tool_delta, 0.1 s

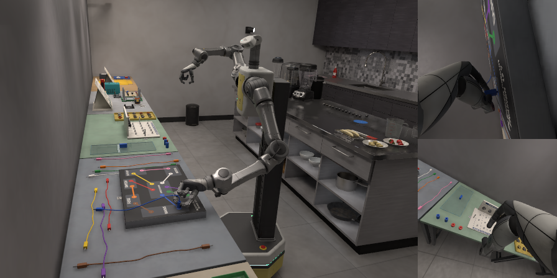R -147 352 2319, 1 100 -7, -99 0 -15, 14, tips 16 29 122, 18 72 124, 7 47 80, -11 43 72. L -101 698 1192, -49 45 -74, 87 19 -46, 0, tips 18 -38 122, 19 -61 123, 7 -49 68, -11 -46 60. Base. Camera 759, 1 32 95, 100 -4 0

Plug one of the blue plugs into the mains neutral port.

R500501500500500500501t500500500i500500500m500500500r500500500 L509503506500500500499t508469484i507529480m500500499r500500500 B500500500
